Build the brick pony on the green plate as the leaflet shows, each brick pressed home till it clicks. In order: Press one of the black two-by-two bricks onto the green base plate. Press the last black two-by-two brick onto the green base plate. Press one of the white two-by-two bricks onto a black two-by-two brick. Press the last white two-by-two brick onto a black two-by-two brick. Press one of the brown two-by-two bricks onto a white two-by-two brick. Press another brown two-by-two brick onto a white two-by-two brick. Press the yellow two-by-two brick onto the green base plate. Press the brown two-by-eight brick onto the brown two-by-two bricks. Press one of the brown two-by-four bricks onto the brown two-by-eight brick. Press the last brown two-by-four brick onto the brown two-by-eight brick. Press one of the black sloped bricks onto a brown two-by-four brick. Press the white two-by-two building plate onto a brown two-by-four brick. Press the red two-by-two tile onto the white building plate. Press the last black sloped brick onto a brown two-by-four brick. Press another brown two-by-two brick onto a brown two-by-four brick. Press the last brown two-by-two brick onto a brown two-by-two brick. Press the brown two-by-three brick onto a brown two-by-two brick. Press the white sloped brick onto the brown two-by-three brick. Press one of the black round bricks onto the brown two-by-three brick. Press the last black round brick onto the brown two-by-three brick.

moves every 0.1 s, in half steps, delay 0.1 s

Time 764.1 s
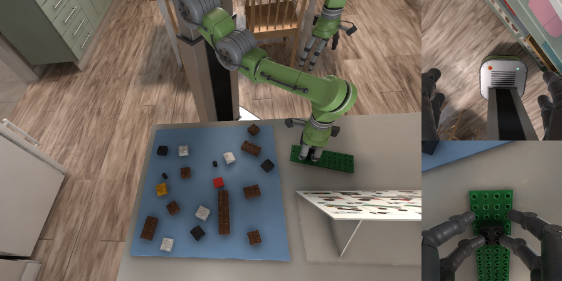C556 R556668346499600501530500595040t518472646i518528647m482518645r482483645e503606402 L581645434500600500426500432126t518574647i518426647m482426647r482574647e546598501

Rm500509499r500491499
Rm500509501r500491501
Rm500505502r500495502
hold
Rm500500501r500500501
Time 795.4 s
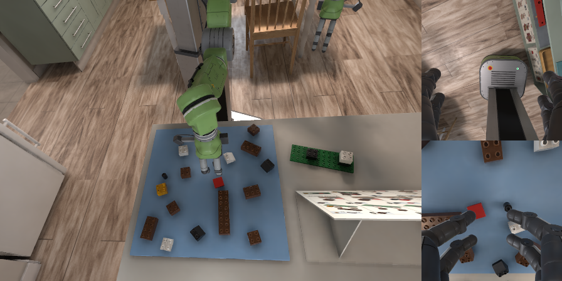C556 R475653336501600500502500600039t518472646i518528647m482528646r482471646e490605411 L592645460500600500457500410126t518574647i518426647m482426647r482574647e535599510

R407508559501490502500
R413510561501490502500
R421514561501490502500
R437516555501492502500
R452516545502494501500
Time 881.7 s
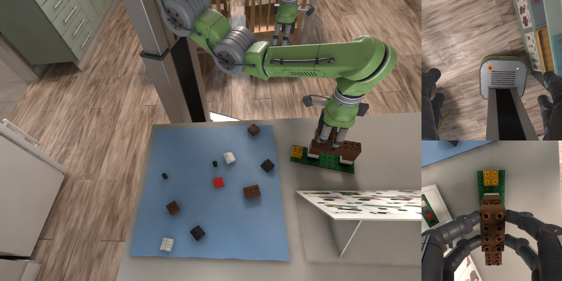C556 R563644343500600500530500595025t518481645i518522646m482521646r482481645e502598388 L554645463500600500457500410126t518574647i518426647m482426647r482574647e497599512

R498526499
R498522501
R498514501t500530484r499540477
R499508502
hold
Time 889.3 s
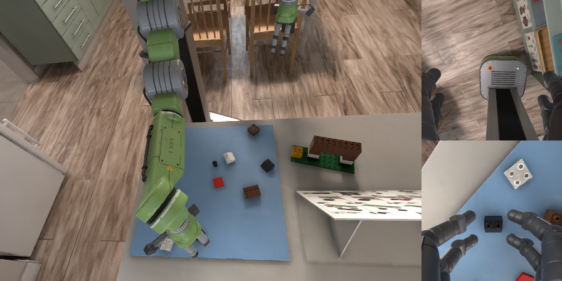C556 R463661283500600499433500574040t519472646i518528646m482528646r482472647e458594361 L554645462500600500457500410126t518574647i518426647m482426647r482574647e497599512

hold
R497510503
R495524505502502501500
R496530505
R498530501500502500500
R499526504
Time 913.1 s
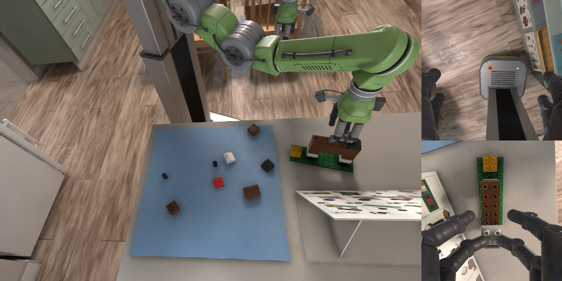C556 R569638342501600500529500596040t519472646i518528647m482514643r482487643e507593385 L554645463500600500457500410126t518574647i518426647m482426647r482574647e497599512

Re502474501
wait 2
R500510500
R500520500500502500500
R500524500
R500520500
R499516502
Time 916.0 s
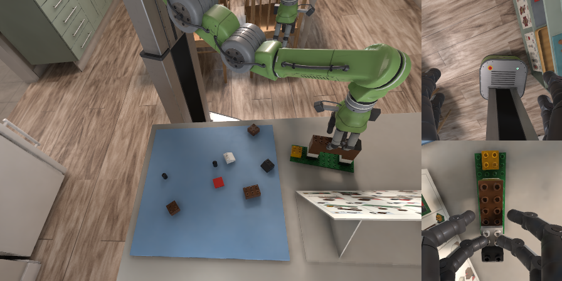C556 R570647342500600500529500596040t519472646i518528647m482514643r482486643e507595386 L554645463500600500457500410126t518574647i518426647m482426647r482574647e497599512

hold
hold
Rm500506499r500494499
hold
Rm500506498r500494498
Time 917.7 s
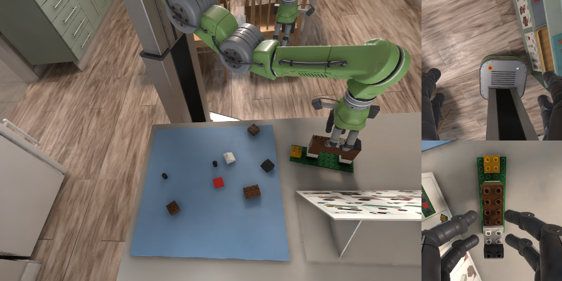C556 R566642341501600500528500596033t519474646i518524646m482526646r482474646e503597386 L554645463500600500457500410126t518574647i518426647m482426647r482574647e497599512

R405482490499490502500
R394490492499488502500
R392494491501486502500
R394498494501486502500
R394500494501486502500
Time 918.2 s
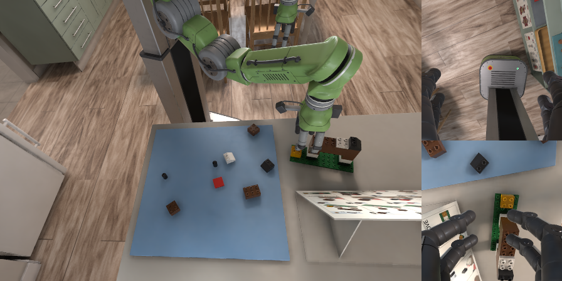C556 R541639338501600500517500598040t519472647i518528647m482527646r482472647e486603390 L554645463500600500457500410126t518574647i518426647m482426647r482574647e497599512

R392504493501484502500
R392506493501482502500
R392508493499482502500
R392510491499482502500
R396516486501480502500
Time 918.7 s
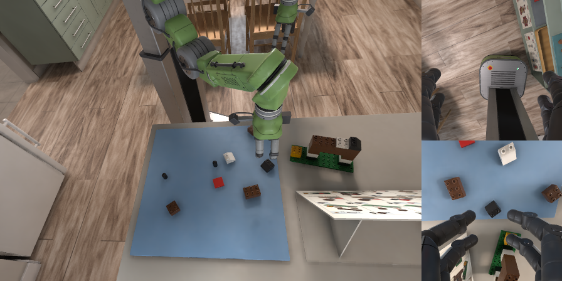C556 R512640336501600500502500600040t519472647i518528647m482527646r482472647e471605397 L554645462500600500457500410126t518574647i518426647m482426647r482574647e497599512

R396522480501478502500
R401530475499478502500
R407536470499478502500
R417546469499482502500
R432552469499486502500
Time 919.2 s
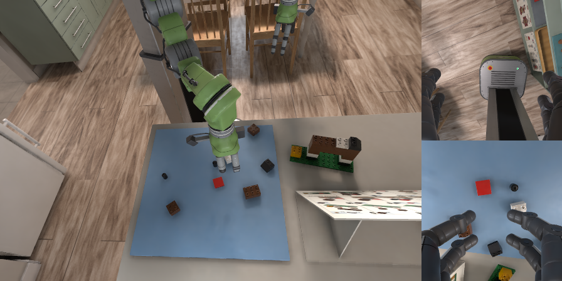C556 R486648329501600501482500598040t519472647i518528647m482527646r482472647e462609398 L554645462500600500457500410126t518574647i518426647m482426647r482574647e497599511

R453552477498488501500
R473546486
R487534494498498501500
R494522500
hold
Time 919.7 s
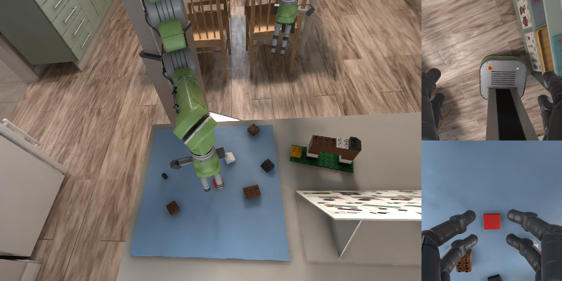C556 R477660324500600501476500597040t519472647i518528647m482527646r482472647e460612398 L554645462500600500457500410126t518574647i518426647m482426647r482574647e497599511

hold
R499500502
R499500502
R499500502
R499510504
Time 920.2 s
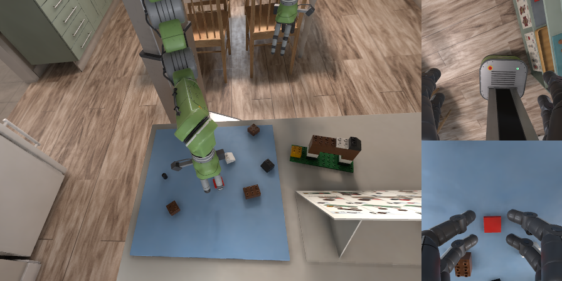C556 R477661324500600500476500597040t519472647i518528647m482527646r482472647e460613398 L554645462500600500457500410126t518574647i518426647m482426647r482574647e497599511

R497522503
R497530503
R497532503
R498526501
R499516502
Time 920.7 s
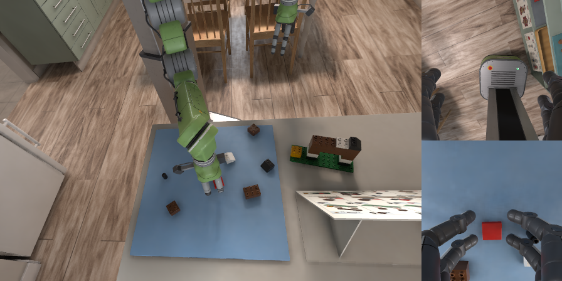C556 R477668324500600500476500597040t519472647i518528647m482527646r482472647e460615399 L554645462500600500457500410126t518574647i518426647m482426647r482574647e497599511

hold
R499500502
hold
hold
Rm500491501r500508500
Rm500492502r500510501
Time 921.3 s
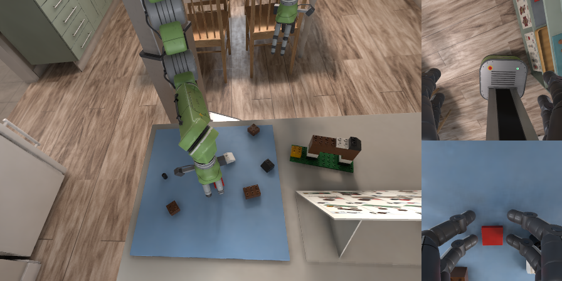C556 R477670324500600500476500597040t519472647i518528647m482526647r482474647e460615399 L554645462500600500457500410126t518574647i518426647m482426647r482574647e497599511

Rm500491501r500510501
Rm500489499r500511499
hold
Rm500491499r500508499
Rm500487497r500512497
Rm500485496r500515495
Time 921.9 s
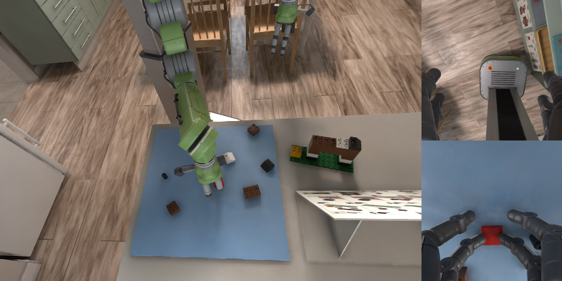C556 R477670324500600500476500597040t519472647i518528647m482516649r482484649e460615399 L554645463500600500457500410126t518574647i518426647m482426647r482574647e497599511

Rm500483494r500517494
Rm500483493r500517493
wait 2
R499498502
R499496502
R499492502
R499488504
R499484504
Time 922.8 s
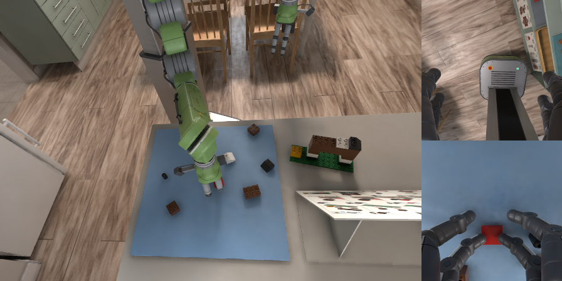C556 R477669324500600500476500597040t519472647i518528647m482516649r482484649e460615399 L554645462500600500457500410126t518574647i518426647m482426647r482574647e497599511

R498480501
R498476501
R499476502
R499484504
hold
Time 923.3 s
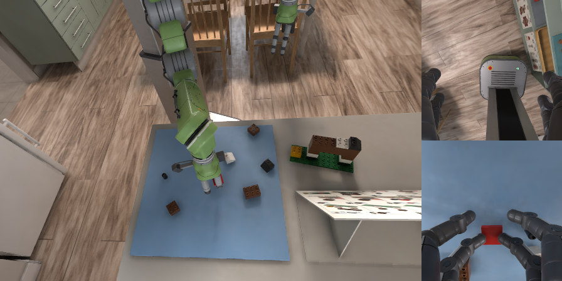C556 R477663324500600500476500597040t519472647i518528647m482516649r482484649e460614399 L554645462500600500457500410126t518574647i518426647m482426647r482574647e497599511

hold
hold
R499490502
R501476502
R508456502500502500500
R517440505500504500500
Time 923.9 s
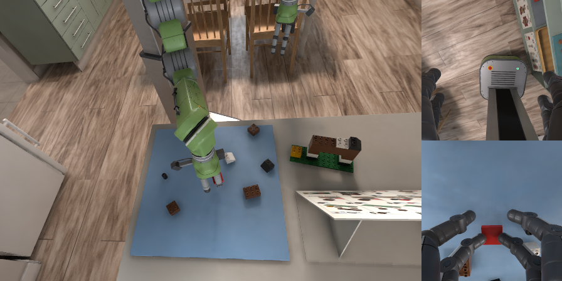C556 R478659324500600500476500597040t519472647i518528647m482516649r482484649e461612398 L554645462500600500457500410126t518574647i518426647m482426647r482574647e497599511

R538428506500508500500
R559426510500512500500
R578430511500516500500
R588440512502518499500
R596452512502518499500
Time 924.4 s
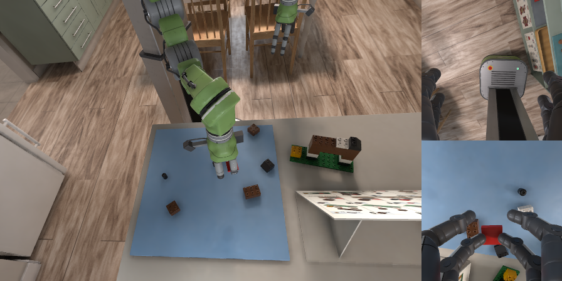C556 R495641326500600500488500599040t519472647i518528647m482516649r482484649e467604394 L554645462500600500457500410126t518574647i518426647m482426647r482574647e497599511

R598464513500518500500
R602472516500520500500
R603476516501520498500
R605482519501518498500
R602486520501516498500
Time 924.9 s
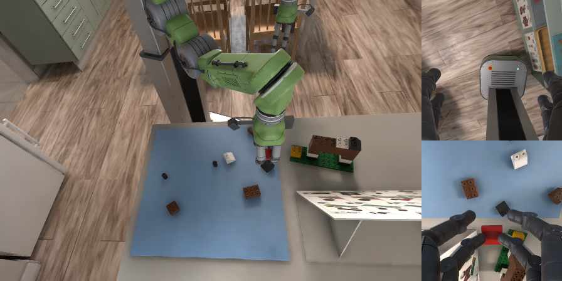C556 R522634330499600500506500600040t519472647i518528647m482516649r482484649e480599388 L554645462500600500457500410126t518574647i518426647m482426647r482574647e497599512

R604490522499516498500
R603492524499516498500
R603496526499516498500
R600498528499516498500
R598500529501514498500
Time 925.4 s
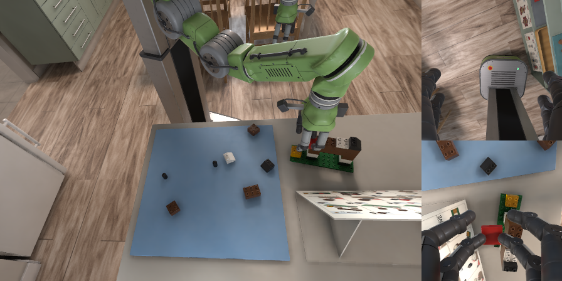C556 R551633336499600500521500598040t519472647i518528647m482516649r482484649e497597384 L554645462500600500457500410126t518574647i518426647m482426647r482574647e497599512

R590502529501512498500
R574506527499510498500
R554510521499508498500
R534512513
R517512507499502496500
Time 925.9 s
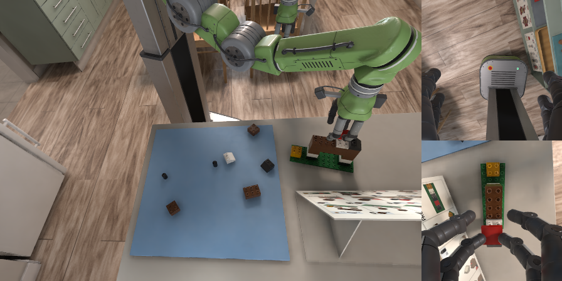C556 R569635342499600500529500596040t519472647i518528647m482516649r482484649e508592385 L554645463500600500457500410126t518574647i518426647m482426647r482574647e497599512

R503506503
hold
hold
hold
R498512499
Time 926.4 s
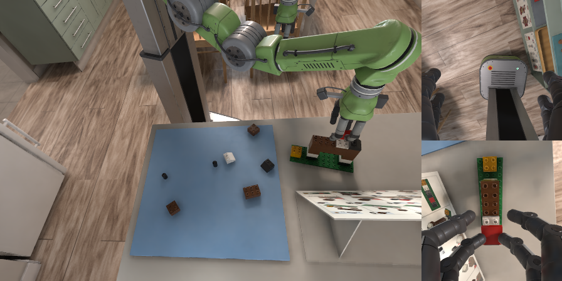C556 R570636342500600500529500596040t519472647i518528647m482516649r482484649e508593385 L554645463500600500457500410126t518574647i518426647m482426647r482574647e497599512

R498524499
R498526499
R498520499
R498514501
R499508502
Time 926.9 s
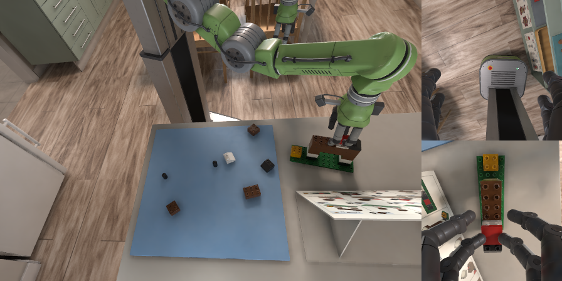C556 R570642342500600500529500596040t519472647i518528647m482516649r482484649e507595385 L554645462500600500457500410126t518574647i518426647m482426647r482574647e497599512

R499504502
hold
hold
hold
R499498502501500504500
R500498500502500509500
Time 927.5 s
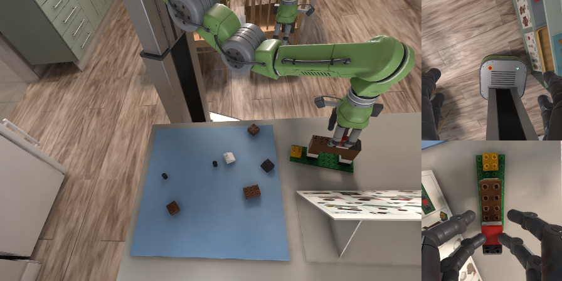C556 R570643342500600500529500596040t519472647i518528647m482516649r482484649e508594385 L554645463500600500457500410126t518574647i518426647m482426647r482574647e497599512

R499502502502500507500
R499506502
R499510502
R497516503
R497524503501500502500
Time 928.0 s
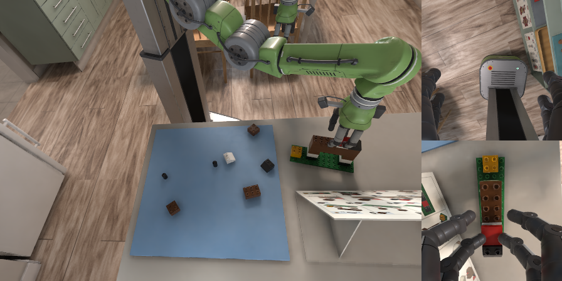C556 R570644341497600501529500596040t519472647i518528647m482516649r482484648e510592384 L554645463500600500457500410126t518574647i518426647m482426647r482574647e497599512

R498532501503500505500
Rm500491497r500510497
Rm500486495r500514495
R495512503501500502500m500483494r500516494
R495500503502500501500
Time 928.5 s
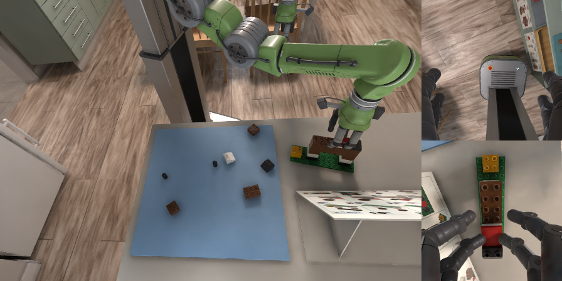C556 R570645342497600501529500596040t519472647i518528647m482517648r482483648e510592384 L554645463500600500457500410126t518574647i518426647m482426647r482574647e497600511

R497498503m500483493r500517493
Rm500483493
R495498505
hold
hold
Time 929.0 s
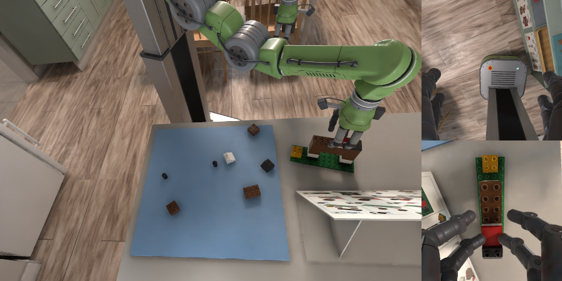C556 R570645342496600502529499596040t519472647i518528647m482517648r482483648e509593384 L554645463500600500457500410126t518574647i518426647m482426647r482574647e497599512

hold
Rm500510500r500490500
hold
Rm500510499r500490499
Rm500510499r500490499
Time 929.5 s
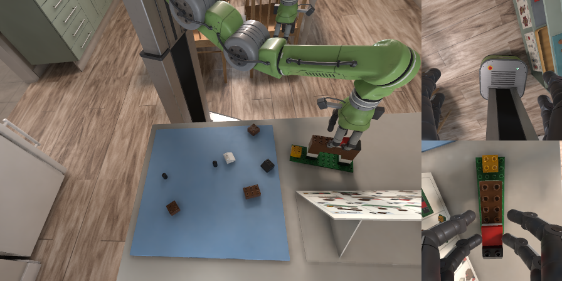C556 R570645342496600502529499596040t519472647i518528647m482525648r482475647e509592384 L554645462500600500457500410126t518574647i518426647m482426647r482574647e497599512

R498496501m500506499r500495499
Rm500503500r500497500
hold
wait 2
R498490501m500498500r500502500
R495478503498504499500
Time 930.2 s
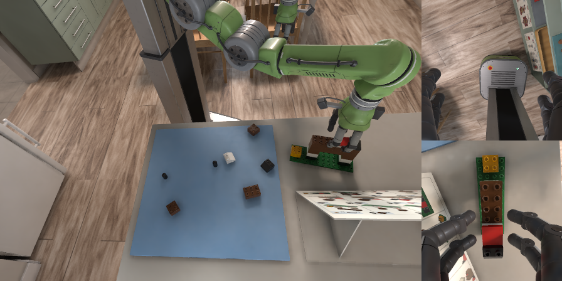C556 R570644342496600502529499596040t519472647i518528647m482530647r482470647e509592384 L554645462500600500457500410126t518574647i518426647m482426647r482574647e497599512

R487472501498512499500
R482472499500522500500
R476478497500530500500
R473482499500534500500
R469490498500536500500
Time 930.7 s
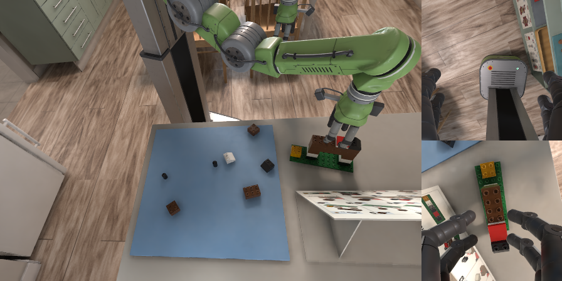C556 R566638341497600502549500587040t519472647i518528647m482528647r482472647e507594384 L554645463500600500457500410126t518574647i518426647m482426647r482574647e497599512

R469492498500536500500
R471496498500536500500
R471496498500538500500
R471498500500538500500
R473498499500536500500
